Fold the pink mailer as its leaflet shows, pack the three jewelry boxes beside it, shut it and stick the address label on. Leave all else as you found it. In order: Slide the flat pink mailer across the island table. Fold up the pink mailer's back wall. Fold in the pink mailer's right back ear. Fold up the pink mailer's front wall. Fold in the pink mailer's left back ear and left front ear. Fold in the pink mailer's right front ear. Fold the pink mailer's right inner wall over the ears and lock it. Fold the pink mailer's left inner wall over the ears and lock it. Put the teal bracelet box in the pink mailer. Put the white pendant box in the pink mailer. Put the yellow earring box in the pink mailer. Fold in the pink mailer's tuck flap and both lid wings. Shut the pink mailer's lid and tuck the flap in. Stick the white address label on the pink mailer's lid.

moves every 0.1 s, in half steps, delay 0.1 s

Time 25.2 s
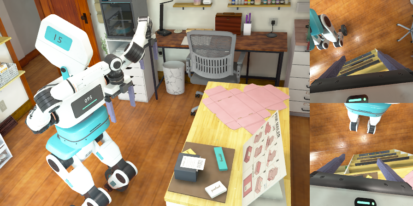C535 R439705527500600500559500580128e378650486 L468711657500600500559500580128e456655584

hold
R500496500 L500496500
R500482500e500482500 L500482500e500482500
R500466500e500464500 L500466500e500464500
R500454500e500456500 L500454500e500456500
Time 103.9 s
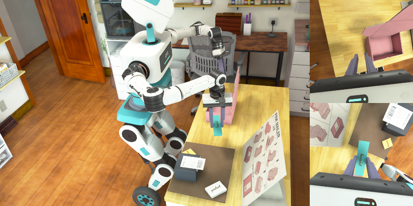C535 R548735528500600499400500510036e481665494 L577734635514594468463475411026e551691727

R510500609502512501500
R516502607502510501500
R518502606501510498500
R520504607501512498500e568486558
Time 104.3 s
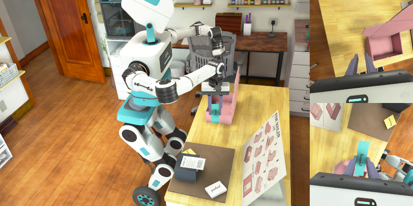C535 R550734551500600499402500518036e495663502 L577734635514594468463475411026e552691727

R523506606502512501500e569490566
R527508606502512501500e566494571
R528508604501512498500
R528508604501512498500
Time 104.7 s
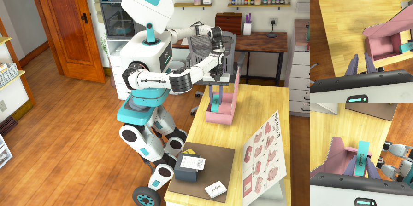C535 R555736575499600499404500527036e510660516 L578734635514594468463475411026e552691727

R527508597503512499500
R517504561
R506500520
hold
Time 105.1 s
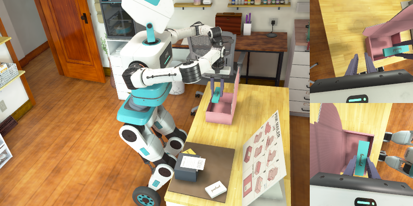C535 R560737594500600500406500534036e520661531 L578734635514594468463475411026e552692727

L500500500
R501506498
R501534498
R501562498
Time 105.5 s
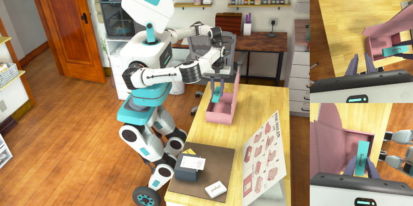C535 R560738594500600500406500534036e520661531 L578734635514594468463475411026e551692727

R500576500
R500578500
R500574500
R502566501
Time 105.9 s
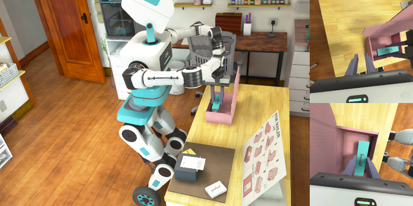C535 R560753594500600500406500534036e522669531 L578734635514594468463475411026e551692727

R500552500
R500536500500500500509
R500516500
hold
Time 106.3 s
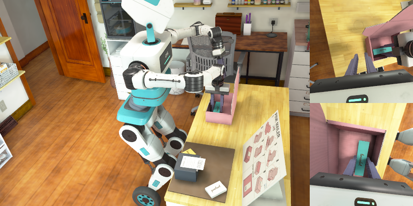C535 R560765594500600500406500534036e523675533 L578734635514594468463475411026e551692727

hold
hold
R500500500
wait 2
R500456500
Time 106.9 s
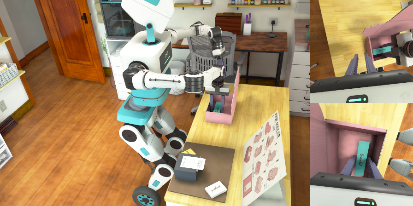C535 R560765594500600500406500534045e523676533 L578734635514594468463475411026e551692727

R501410498
R497392492498498499500
R493400481496496500540
R486418454492492503540
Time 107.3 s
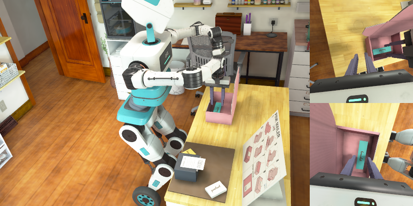C535 R561753594500600500406500534045e521667531 L578734635514594468463475411026e551692727

R477440427489488504540
R472460409486486502540
R471474402483484503540
R470486400483482503536
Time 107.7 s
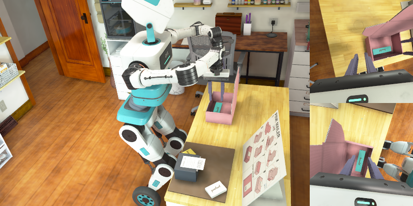C535 R556735579500600492403502526060e514659523 L578734635514594468463475411026e551692727

R470492400485482504500e454484452
R471494398485484504500
R471496398483484503500
R473498399483482503500
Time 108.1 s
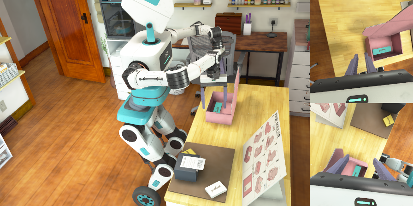C535 R550733557500598481401502512096e504656511 L578734635514594468463475411026e551691727

R475498398486482502500
R474498397488484501500
R475498398488484501500
R480500398488484501500
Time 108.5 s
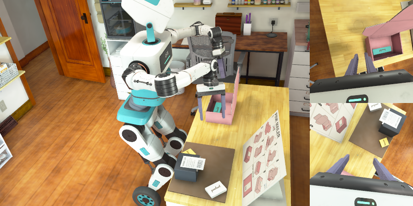C535 R544733534502596471400502499096e490657501 L578734635514594468463475411026e551691727

R482502397490484502500e429512464
R482502394491484500500e424512469
R483500395492482498500
R485502396494482499500
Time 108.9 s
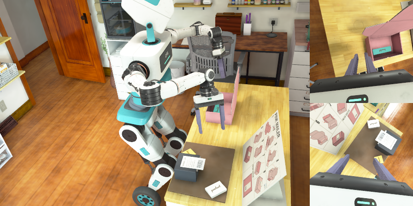C535 R539733511506594465401501486096e474660492 L578734635514594468463475411026e551691727

R485504396496484500500
R488504395496484500500
R490504396494482499500
R488504395494482499500
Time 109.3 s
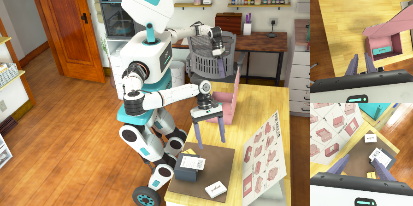C535 R536733488511592463404501473096e459666488 L578734635514594468463475411026e551691727

R488504395496484498500e453518497
R488504395496484498500e458512500
R488502404496484498500
R492502441496490498500
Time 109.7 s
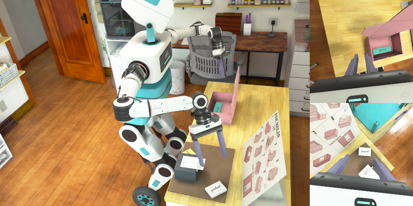C535 R534735465516591463408500461096e448671487 L578734635514594468463475411026e551691727

R499502479
hold
hold
hold
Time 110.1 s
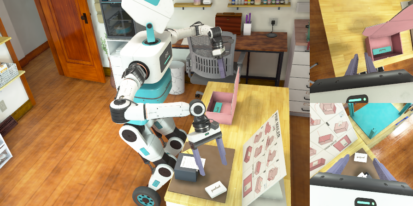C535 R533735457518591462410500457096e445672487 L578734635514594468463475411026e551692727

hold
R501498503
hold
hold
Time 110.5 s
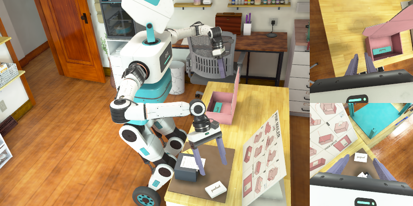C535 R533735457518591462410500457096e445672487 L578734635514594468463475411026e551692727

R502500501
hold
hold
R501536494500500500495
R503572488
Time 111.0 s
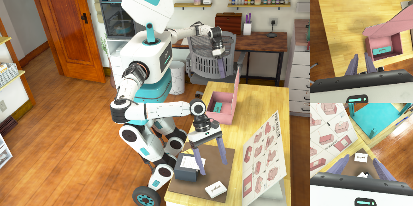C535 R533735458518591462410500457096e446672487 L578734635514594468463475411026e551692727

R504588486
R503582488500498500500
R502566490
R502552490
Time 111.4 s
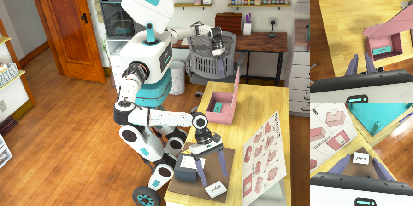C535 R534752455518591462410500457091e448675487 L578734635514594468463475411026e551692727

R503544495
R503538495
R502522496
hold
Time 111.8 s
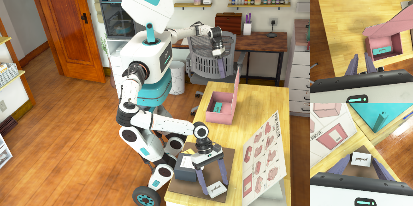C535 R535762453518591462410500457091e451677487 L578734635514594468463475411026e551692727

hold
R500498500500500500482
hold
hold
hold
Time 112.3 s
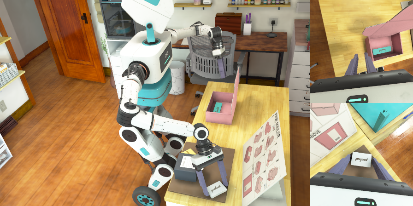C535 R535763453518591462410500457076e452677487 L578734635514594468463475411026e551692727

hold
hold
R500500500500500500492
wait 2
R500500500500500500504
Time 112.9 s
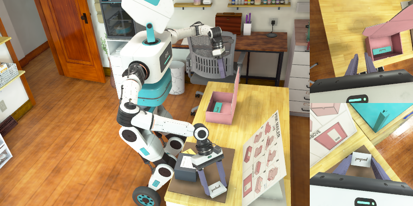C535 R535763453518591462410500457074e452677487 L578734635514594468463475411026e551692727

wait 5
R497456507
R495414515
R494398526500498500500
R498408537
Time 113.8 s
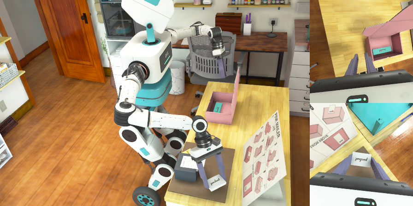C535 R534751456519591462410501456074e448676487 L577734635514594468463475411026e551692727

R506428558499494502500
R513448581499488502500
R517466594500486500500e511484501
R520478598502486501500e520478500
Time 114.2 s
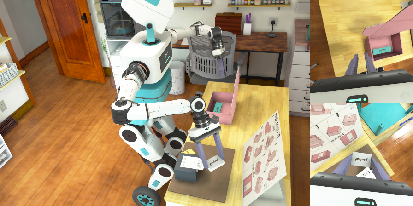C535 R535736470521590462413500451074e446674487 L578734635514594468463475411026e551692727

R521488601502484501500e530482501
R523494601502484501500e535482501
R523496601502484501500e543482503
R524496600500484500500e548478505
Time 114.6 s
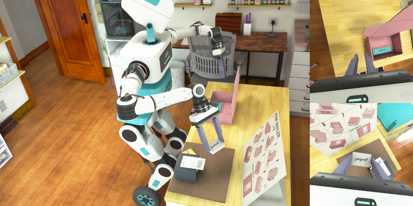C535 R540734492525591466419500441074e452669487 L578734635514594468463475411026e551691727

R524498600500484500500e554476508
R524498600502484501500e562474514
R525500601503484499500
R528500600501484498500
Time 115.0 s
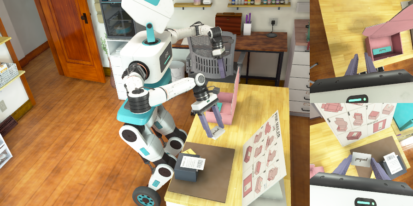C535 R545733514529591469427499432074e465664489 L577734635514594468463475411026e551692727

R528500600500484500500
R531502599502484501500e579478535
R531502599502484501500e577480539
R532502597501484498500e576484545
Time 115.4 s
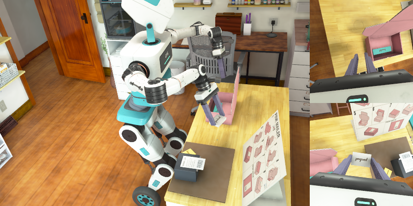C535 R552733536532591472436499423074e482659495 L578734635514594468463475411026e552692727

R534502596501484498500e575488551
R536502597502484501500e573490557
R536504597502484501500e569494559
R537504595501484498500e564498561
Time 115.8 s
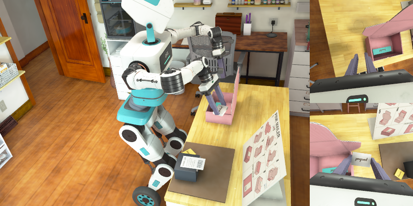C535 R559734557535591476445499416074e499656507 L578734635514594468463475411026e552692727

R537504595501484498500e561504567
R539504596501484498500e556504569
R539506596501484498500e551504570
R539504596503484499500e545506572
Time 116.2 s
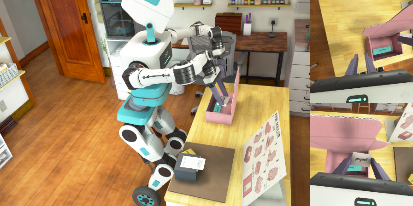C535 R567735578538591481455499411074e513656522 L578734635514594468463475411026e552691727

R539504596502484501500
R536504588500486500500
R521502554501490498500
R507500519
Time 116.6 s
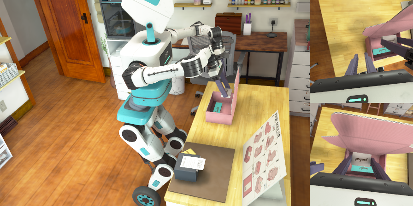C535 R575736598539591485465499406074e522658538 L578734635514594468463475411026e551691727

hold
hold
hold
hold
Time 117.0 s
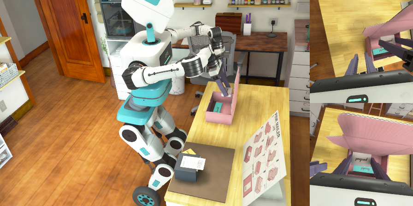C535 R576736598540591486466500406074e522659539 L578734635514594468463475411026e551691727

R499500497
hold
hold
hold
R500532500
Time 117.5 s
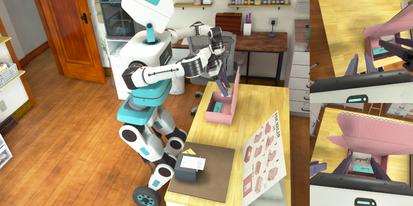C535 R575736598540591486466500406074e522659539 L578734635514594468463475411026e551691727

R501566498
R503580499
R503576499
R502572501
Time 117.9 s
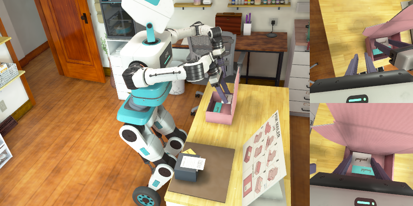C535 R576750598540591486466500406074e524665540 L578734635514594468463475411026e551691727

R503566499
R504552500
R504536500500500500510
R503518499500500500509e502504505
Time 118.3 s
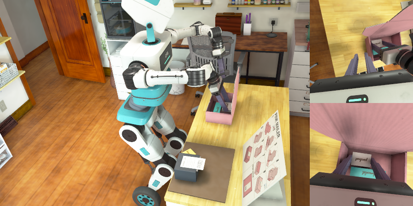C535 R576762598540591486466500406074e526673542 L578734635514594468463475411026e551691727

hold
hold
hold
hold
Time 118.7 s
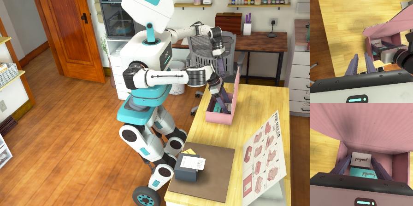C535 R577764598539591486466500406083e526674542 L578734635514594468463475411026e551691727

hold
hold
R492454503
R485408504
R478392499500502500500
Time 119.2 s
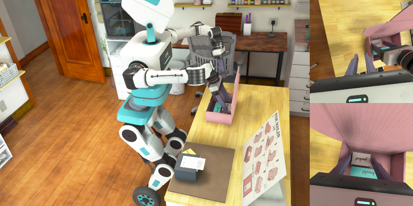C535 R576757598540591486466500406083e526672542 L578734635514594468463475411026e551691727

R470402488499504502487
R454420465501510503500
R440442445503514504500e463456447
R431464430502518505500
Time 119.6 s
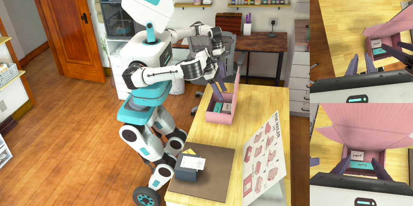C535 R567738593538591485461501408080e521660535 L578734635514594468463475411026e551691727

R428478422501520507500
R428488419502522505500
R427494417502522505500
R427498415502522505500
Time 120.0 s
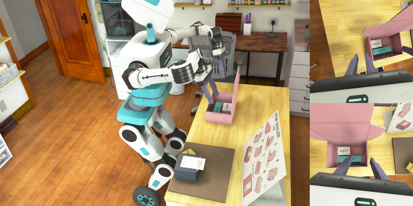C535 R552733577533592481449501414070e511655520 L578734635514594467463474411026e551692727

R431500412500522504500e431498434
R433502413500522504500e426500436
R435502412500522504500e419508437
R437504408498522504500e413514441
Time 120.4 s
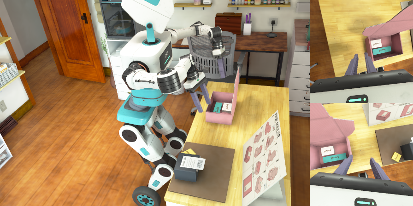C535 R537732558528593478436501423070e496655505 L578734635514594467463474411026e551691727

R440504407498522504500e404520446
R442504406498524508500
R444504407498524513500
R447506406499524511500
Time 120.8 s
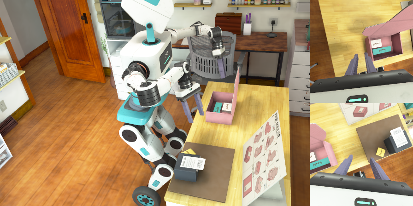C535 R524733538520594474424498436070e474659493 L577734635514594467463474411026e551692727

R448506405501524507500
R448506405499522502500
R451506411498520499500
R468504445498512499500
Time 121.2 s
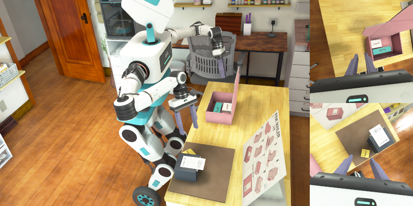C535 R512735517512595472414496449070e450669487 L577734635514594467463474411026e551691727

hold
R501500498
hold
R501506498499500502494
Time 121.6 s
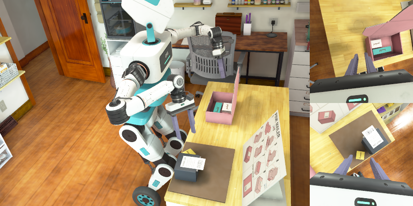C535 R510735512511595471412496452070e442674487 L578734635514594468463475411026e551691727

R503534495500500500500
R506568492499500497500
R505582489497500496500
R505580489494498493500
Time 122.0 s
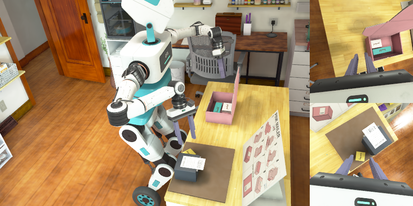C535 R511745511511595470412496453064e442675487 L577734635514594468463475411026e551691727

R504568491494498490500
R503554495493498488500
R504542495495498491500e496506503
R504536495
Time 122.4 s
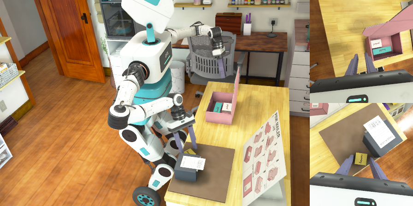C535 R511759509518592466413499451064e441679487 L578734635514594468463475411026e551691727

R502522496
hold
hold
R500498500500500500481
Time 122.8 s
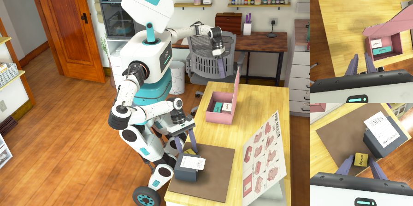C535 R512763508519592466413500451064e442680487 L577734635514594468463475411026e551691727

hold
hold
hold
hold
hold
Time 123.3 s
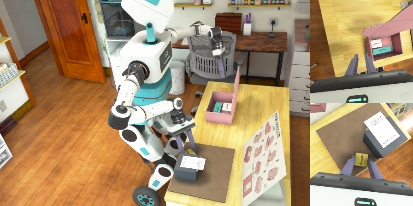C535 R512763509519592466413500451048e442680487 L578734635514594468463475411026e551691727

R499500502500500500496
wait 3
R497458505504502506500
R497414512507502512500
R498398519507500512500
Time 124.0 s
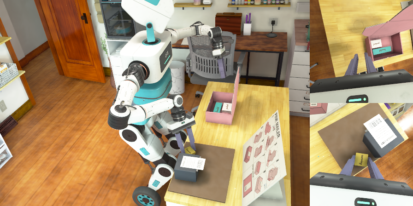C535 R511756509516593467412498452048e442679487 L578734635514594468463475411026e551691727

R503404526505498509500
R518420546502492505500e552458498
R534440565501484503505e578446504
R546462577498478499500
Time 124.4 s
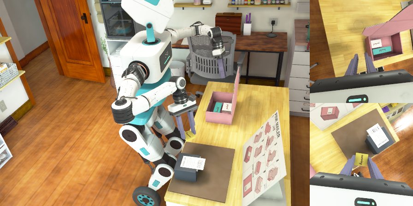C535 R514737518513595471415495448049e447673487 L577734635514594468463475411026e551691727

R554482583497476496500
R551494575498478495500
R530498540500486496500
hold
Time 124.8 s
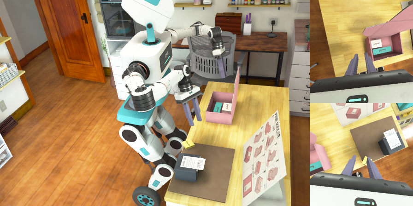C535 R524733534519594471424495435043e469663490 L578734635514594468463475411026e552692727

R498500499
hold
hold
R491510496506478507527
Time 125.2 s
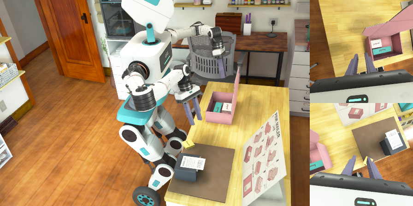C535 R524733534520594472425496434043e469663491 L578734635514594468463475411026e551692727

R483522490508456515500
R479526488512448512500
R481526489514446507500
R478526490514442502500
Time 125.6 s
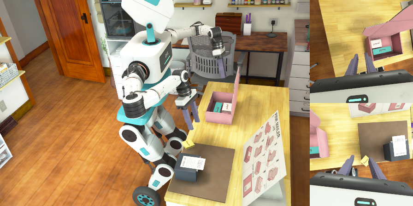C535 R521738532519597485449497414068e459668488 L578734635514594468463475411026e551692727

R478526490515440496500
R480524491514442489500
R481524489509442485500
R481526489504444482500
